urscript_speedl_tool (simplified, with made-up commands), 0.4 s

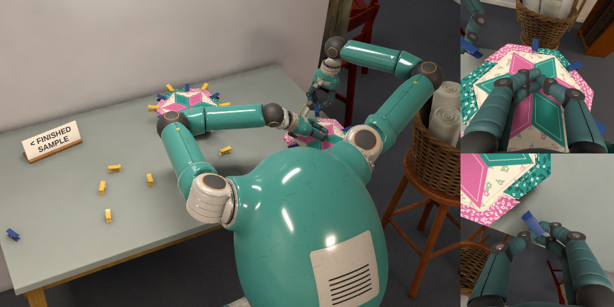R 364 1304 1708, -10 100 0, -83 -8 55, 0, tips 0 -7 145, 12 10 147, -12 3 145. L 362 1296 1549, 77 55 32, 45 -12 -89, 0, tips 0 7 145, 12 -2 146, -12 0 144. Base. Camera 2182, 3 67 74, 100 -5 0

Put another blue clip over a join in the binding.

right: speedl(in_tool([0.019, -0.021, 0.013, 0.01, 0.01, 0.04]), a=5)
right: rq_move(255)
right: set_thumb([0.000, 0.000, 0.000])
right: set_index([0.000, 0.000, 0.000])
right: set_middle([0.000, 0.000, 0.000])
left: speedl(in_tool([0.000, 0.000, 0.000, 0.00, 0.00, 0.00]), a=5)
left: rq_move(255)
left: set_thumb([0.000, 0.000, 0.000])
left: set_index([0.000, 0.000, 0.000])
left: set_middle([0.000, -0.002, 0.000])
set_base([0.000, 0.000, 0.000])
